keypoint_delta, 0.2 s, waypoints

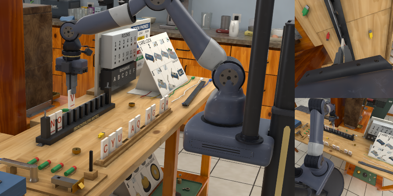R -263 440 1580, 0 100 0, 93 0 -38, 7. Base. Camera 1389, 1 28 96, 100 -5 0

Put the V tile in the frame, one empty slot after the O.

R500506499506500498493500504 B500500500
